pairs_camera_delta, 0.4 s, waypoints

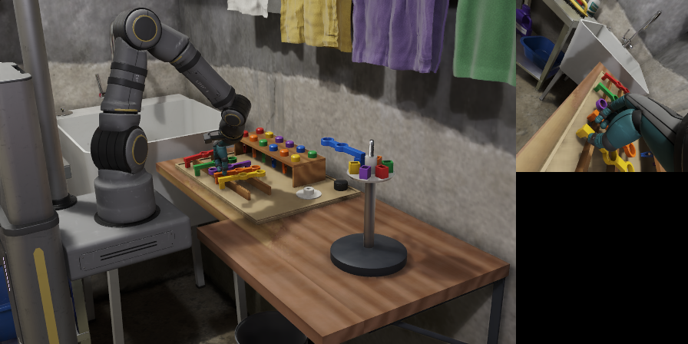R -96 -6 1669, 4 94 34, -36 -31 88, 19, tips 13 24 105, 17 55 106, 3 55 105. Base. Camera 632, -3 -94 -34

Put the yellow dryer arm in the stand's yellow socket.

position x=+1 y=+19 z=+7 rotation rx=+0.2 ry=+0.0 rz=+0.0 grip=+1 thumb thumb_x=+0 thumb_y=-1 thumb_z=+0 index index_x=+0 index_y=+0 index_z=+0 middle middle_x=+0 middle_y=-1 middle_z=+0 | base forward=+0 left=+0 turn_left=+0.0
